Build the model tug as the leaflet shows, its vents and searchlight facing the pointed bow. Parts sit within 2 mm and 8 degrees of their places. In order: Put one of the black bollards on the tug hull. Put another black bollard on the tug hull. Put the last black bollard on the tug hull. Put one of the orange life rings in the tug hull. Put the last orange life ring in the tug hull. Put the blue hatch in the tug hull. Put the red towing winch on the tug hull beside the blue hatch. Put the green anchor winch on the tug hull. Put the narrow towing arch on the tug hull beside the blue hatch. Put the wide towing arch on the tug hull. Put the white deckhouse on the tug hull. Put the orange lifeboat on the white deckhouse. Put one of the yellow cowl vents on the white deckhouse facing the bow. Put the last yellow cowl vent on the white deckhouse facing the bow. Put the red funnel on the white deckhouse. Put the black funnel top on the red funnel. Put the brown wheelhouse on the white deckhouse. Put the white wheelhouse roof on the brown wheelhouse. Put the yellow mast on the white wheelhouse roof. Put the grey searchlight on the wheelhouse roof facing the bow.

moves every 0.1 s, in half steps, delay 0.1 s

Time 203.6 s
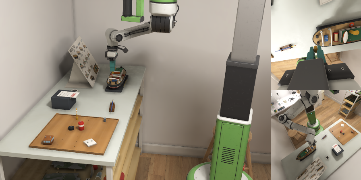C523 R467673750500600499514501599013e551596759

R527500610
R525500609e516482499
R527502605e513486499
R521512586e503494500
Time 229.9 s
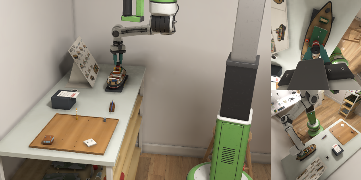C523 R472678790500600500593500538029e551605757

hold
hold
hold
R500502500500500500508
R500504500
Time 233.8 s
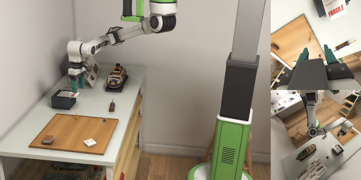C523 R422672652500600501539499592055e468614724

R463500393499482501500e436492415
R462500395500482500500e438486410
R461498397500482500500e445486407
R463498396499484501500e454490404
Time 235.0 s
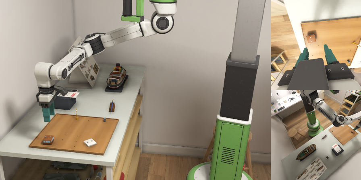C523 R400685589501600501505499600055e448611658

R491586481
R496568496e517524468
R500546500499500501500
R500522503
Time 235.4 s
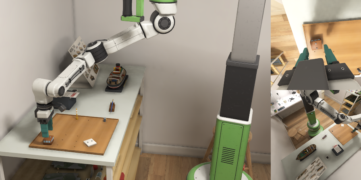C523 R399699586500600500505500600055e452616649

hold
R499500501
hold
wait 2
R499512501
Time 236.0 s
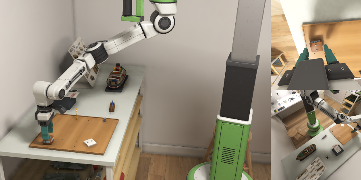C523 R399701586500600500505500600055e452617649

R499524501
R500530500
R500528500500500500497
R501522501
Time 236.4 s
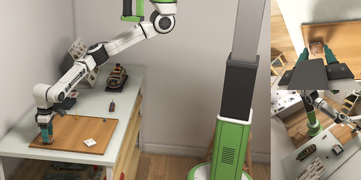C523 R399706586500600500505500600055e455619645

R500512500
R500504500500500500497
R501500499500500500497
hold
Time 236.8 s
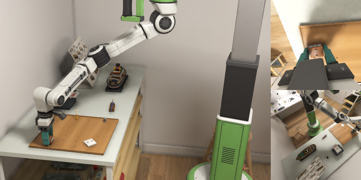C523 R399708586500600500505500600049e455620644

R500498500500500500497
hold
R500498500500500500497
hold
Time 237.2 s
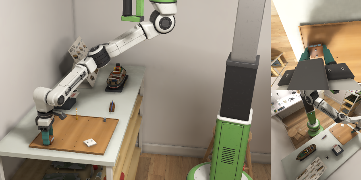C523 R399708586500600500505500600044e455620644

R500500500500500500497
hold
hold
R501480501500500500497
R501454501
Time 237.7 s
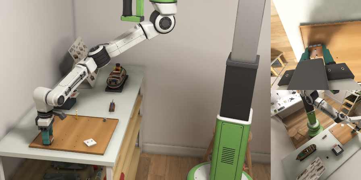C523 R399707586500600500505500600043e455620645

R500426503e475468547
R502408509e470460554
R506396519500500500500e471458564
R510392529e474458569
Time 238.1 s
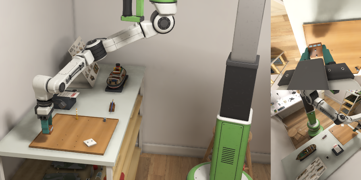C523 R399688588500600500505500600043e449612657

R516398545500492500500e479464578
R522410563501486499500e487468590
R530438584501482499500e496478603
R535464598500480497500e507490612
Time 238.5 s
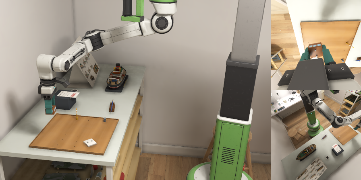C523 R404670601499600500497500600043e446606676

R537484607500478497500e519500617
R538494608500476500500e527506610
R540502610500476500500e535506608
R540502610500478497500e541502606
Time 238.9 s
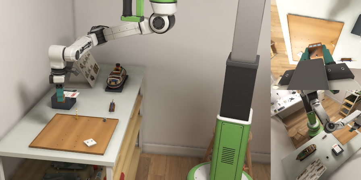C523 R412668624499600500480500598043e451606700

R540500610500478497500e546496602
R540500610501478499500e553496598
R538500608501478499500e559492595
R538502608501478499500e563488591
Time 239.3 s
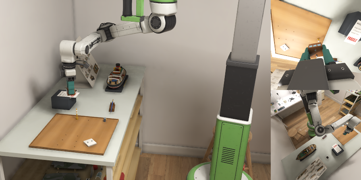C523 R420668647500600500464500593043e463605722

R537500610500478500500
R537498610500478500500
R538500608501478499500
R538500608501478499500e581480569
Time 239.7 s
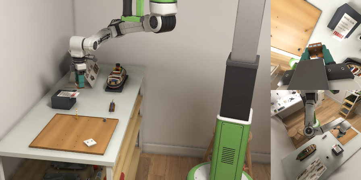C523 R428668671500600500449500586043e479603740

R538500608500478500500e586474565
R538498608500478500500e588472558
R538498608501478499500e587470551
R538498608501480499500
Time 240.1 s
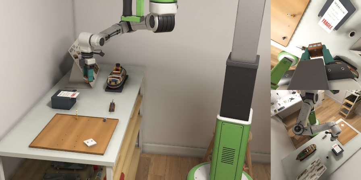C523 R436668694500600500436500577043e498597753

R538500608500480500500
R537500607500478500500
R538500608501478499500
R538498608501478499500e577464520
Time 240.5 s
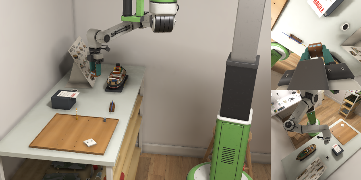C523 R444668717500600500424500565043e517593760

R538498608500478500500
R537498610500478500500
R537500610500478500500
R538500608500478500500
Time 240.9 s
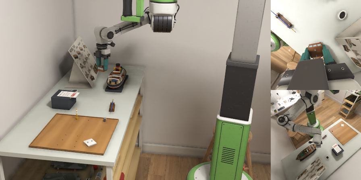C523 R452668741500600500415500552043e533587762

R537498607500478500500e550476501
R538498608501478499500e543478499
R538498608503478500500e534482499
R538500608500478500500e528488499
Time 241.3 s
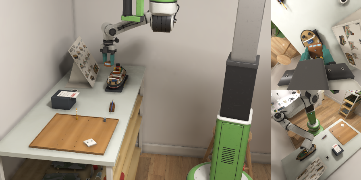C523 R460668764500600500407500538043e542583762

R538500608500476500500e523494498
R537498607501476501500e517496498
R536498605501478501500
R535502598501480499500
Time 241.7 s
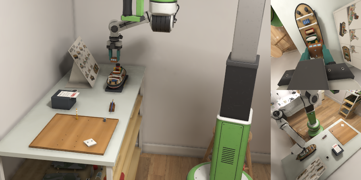C523 R468668787500600500402500522043e546582762

R528508579501484499500
R520512558500490500500
R511522530
R504528513
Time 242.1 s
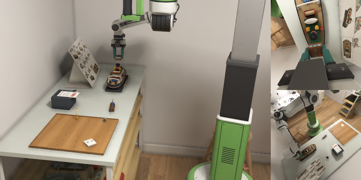C523 R473671800500600499401500514043e545585762

R501518501503500500500
hold
R500500500
hold
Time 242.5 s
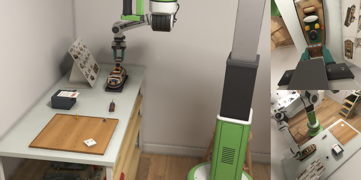C523 R473673801500600500401500514043e545587762

hold
hold
R501514499
R501530499
R500544500
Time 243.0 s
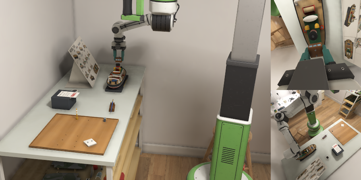C523 R473677801500600500401500514043e544589761

R500548500
R501542499
R500528500
R500516500
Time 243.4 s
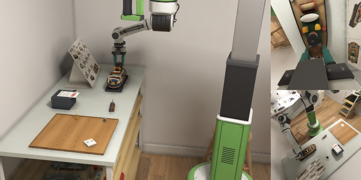C523 R473685801500600500401500514043e543595761

R500510500
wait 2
R501502501
R503500503
hold
R503500500500500500500
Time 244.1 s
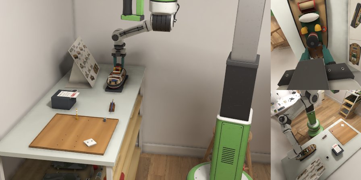C523 R473686801500600500401500514043e542595760

hold
R501500499
R500500500
R499500501
R499502501
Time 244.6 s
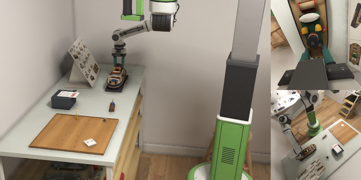C523 R473686801500600500401500514043e542596760

R501502501
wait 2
R501502499
R500500497e499492501
hold
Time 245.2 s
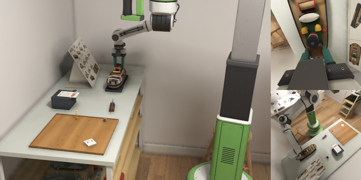C523 R473687800500600500401500514043e542595761

R499498501
hold
R500498503
R501498504
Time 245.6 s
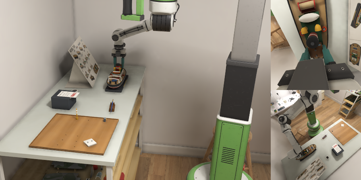C523 R473686801500600500401500514043e542595761

R503498503
hold
R504500502
R504500499
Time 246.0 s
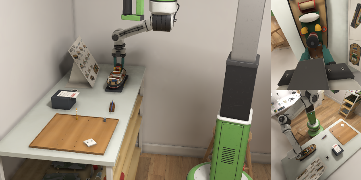C523 R473686801500600500401500514043e542595761

hold
R501500499
R500500500
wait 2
R500502500500500500508
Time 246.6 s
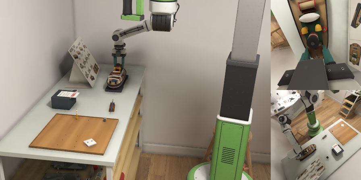C523 R473687801500600500401500514043e542595761

R500506500
hold
hold
hold
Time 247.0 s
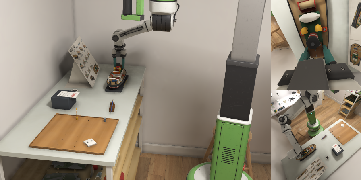C523 R473687801500600500401500514051e542595760

hold
hold
R500478500
R500458500
R501442501
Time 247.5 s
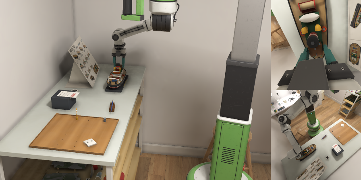C523 R473683801500600500401500514051e543593761

R500438497
R498450483e510464505
R496468463500502500510
R492484434500506500500
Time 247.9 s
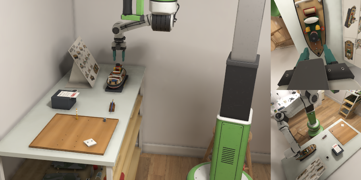C523 R473673797500600500401500514051e546586761

R490494412500510500500
R488498397499512499500e517494498
R487500390499512499500e511500498
R487500387500512500500e504504499
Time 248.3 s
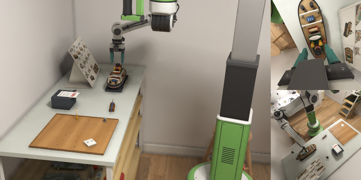C523 R470672776500600500403500522061e550585761

R487500387499514501500e501508499
R489502386497514500500e494514500
R487500387500512500500e487516501
R486500386500512500500
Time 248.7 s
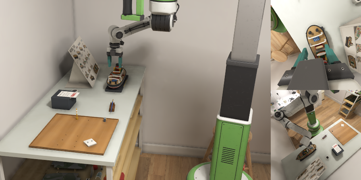C523 R468672752500600501405500532061e550588761

R486498386499512501500
R487500387499512499500
R487500387499514499500
R487500387500514500500
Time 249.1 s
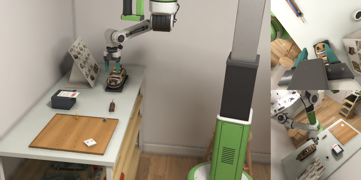C523 R465672727500600500409500540061e542594761

R487500387500512500500
R487500387500512500500
R487500387499514501500e422540485
R487500387499514501500
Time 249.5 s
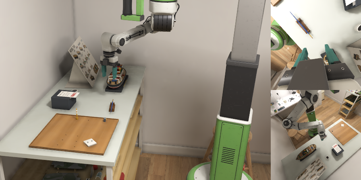C523 R462672703500600501413499549061e527603759

R486500389499512499500
R486500386499512499500
R487500387500512500500
R487500387500512500500
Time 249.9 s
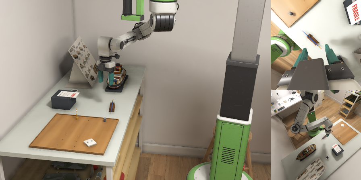C523 R460672679500600500418500557061e506614751

R487500387500514500500
R487500387499514501500e405536427
R487500387499512501500e396508427
R487500387500512500500e399504418
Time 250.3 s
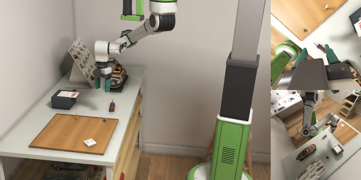C523 R457672655500600500424500565061e485620735

R487500387500512500500e403498413
R487498387499514501500e410490409
R487498387499514501500e423498403
R487498387499512499500e440512395
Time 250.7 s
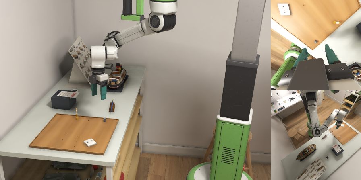C523 R454672631500600501430499572061e465620715

R487500387499512499500e452516393
R487504387499512501500e459512392
R489510389499512501500
R487524393499512501500
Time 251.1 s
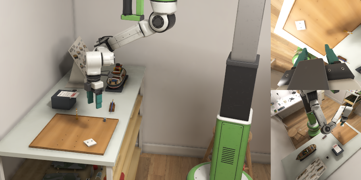C523 R452673606500600501437500578061e456623691

R487544402499512501500
R490568420499508501500e503522422
R492586440e510526442
R495594461e516530461
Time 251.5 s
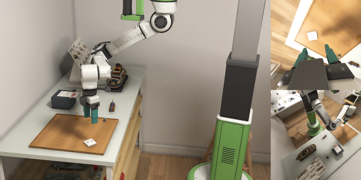C523 R449687589500600501442500582061e456627674

R495590480e528542477
R497568494e527538492
R499546501
R499522501
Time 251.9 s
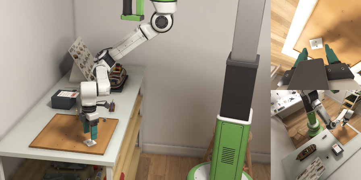C523 R449702586500600500442500581061e461634670

hold
hold
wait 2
R497512503
R496526501
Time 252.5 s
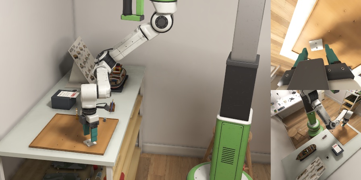C523 R449703586500600500442500581061e461635670

R499532501
R500528500500498500497
R500520500
R500512500
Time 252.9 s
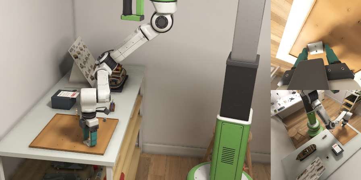C523 R448709586500600500441500581061e463637669

hold
R500500500500500500497
R500500500500500500497
hold
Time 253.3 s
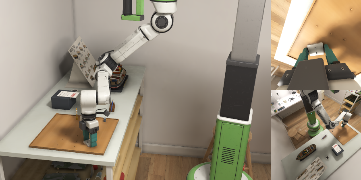C523 R448710586500600500441500581055e463637669

R500500500500500500497
R500498500
R500498500500500500497
hold
